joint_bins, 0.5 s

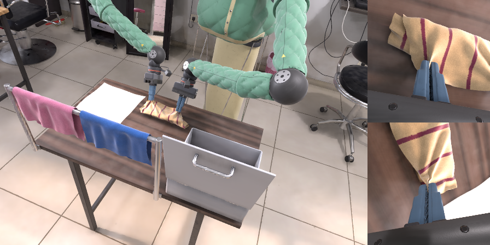R joints 65 49 -110 129 17 -59 2, 553 -97 813, 48 29 -83, 84 13 53, 2. L joints 75 29 -122 128 26 -88 131, 522 52 809, 52 10 -85, 25 -97 4, 2. Torso joints 780. Camera 1330 587 1653, -62 -38 -69, -60 80 10

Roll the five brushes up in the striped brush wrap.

119 124 128 121 113 125 133 10 121 121 123 119 119 117 133 10 128
